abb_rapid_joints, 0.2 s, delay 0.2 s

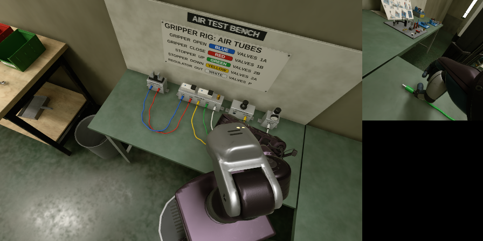R joints 55 4 126 100 -92 -60 119, 80 -417 64, -20 -28 -94, -81 58 0, 8, tips 15 25 91, 15 54 92, 5 36 62, -8 34 56, -18 33 50. Torso joints 866. Base. Camera 48 90 1046, 44 -16 -89, -33 -94 1
MoveAbsJ [55.2,3.5,126.2,99.8,-91.8,-60.3,119.4], vmax, fine, tool0;
g_MoveTo 8.1;
Set_thumb [14.6,24.6,90.7];
Set_index [14.5,54.4,91.7];
Set_middle [4.8,36.1,61.8];
Set_ring [-8.5,33.9,55.6];
Set_little [-18.1,33.2,49.7];
Set_torso [865.9];
Set_base [0.0,0.0,0.0];

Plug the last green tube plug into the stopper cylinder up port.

MoveAbsJ [52.3,5.2,127.2,92.0,-92.9,-61.9,126.9], vmax, fine, tool0;
g_MoveTo 8.6;
Set_thumb [14.4,23.9,91.0];
Set_index [14.7,54.6,91.7];
Set_middle [5.2,35.7,61.5];
Set_ring [-8.5,34.0,55.1];
Set_little [-17.8,33.2,49.7];
